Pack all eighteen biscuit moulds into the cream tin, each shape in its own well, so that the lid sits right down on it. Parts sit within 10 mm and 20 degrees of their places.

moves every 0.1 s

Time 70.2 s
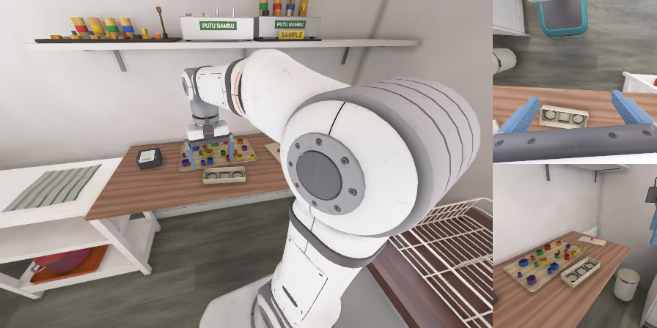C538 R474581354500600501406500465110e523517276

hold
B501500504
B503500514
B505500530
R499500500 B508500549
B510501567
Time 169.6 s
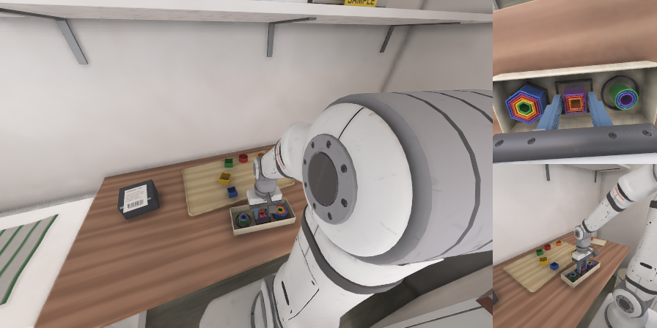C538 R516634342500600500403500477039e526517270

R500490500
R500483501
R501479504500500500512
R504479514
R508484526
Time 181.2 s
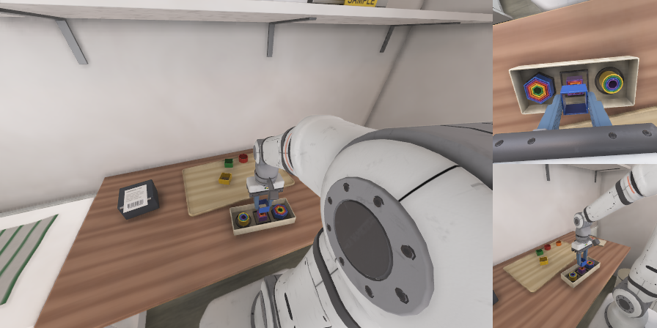C538 R516620342501600500403501477037e527518261

hold
hold
R500500500
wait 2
R500506499
R500513499
R500518499
R500519499
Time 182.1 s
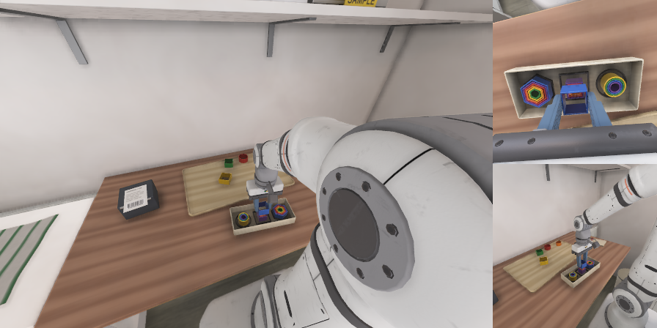C538 R516624342501600500403501477037e527517264

R500519500
R500519500
R500517500
R500514500501500500508
R500509500
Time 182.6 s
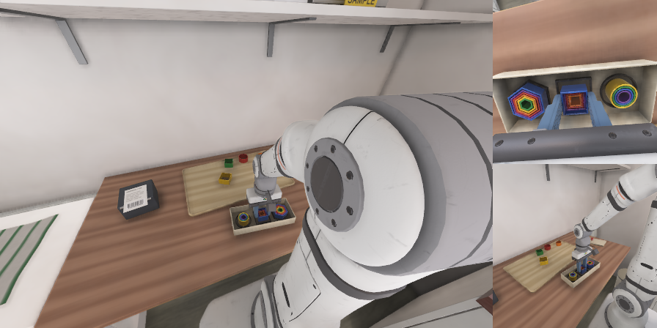C538 R516633342501600500403501477037e526517270

hold
hold
hold
hold
R500494500
R501487500
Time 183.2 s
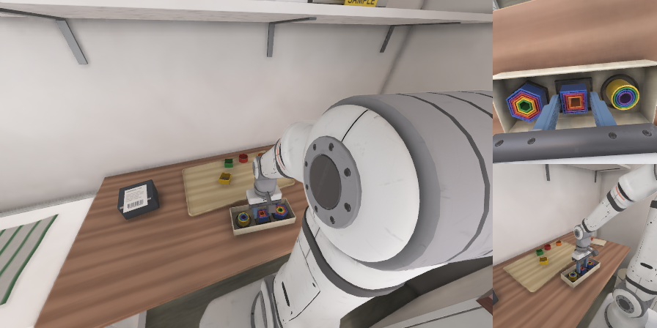C538 R516633342501600501403501477045e526517270

R501480503
R501477508500500500512
R501480524
R502486539499499500500
R503494553
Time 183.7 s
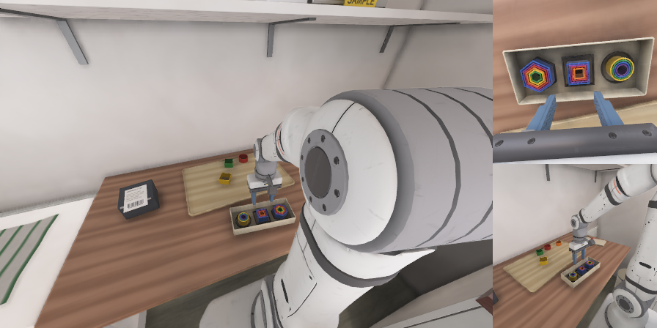C538 R516624353501600500403501476057e525517272

R504498559500498500500
R505500561
R504500562501498500500
R504501562
R504501562501498500500
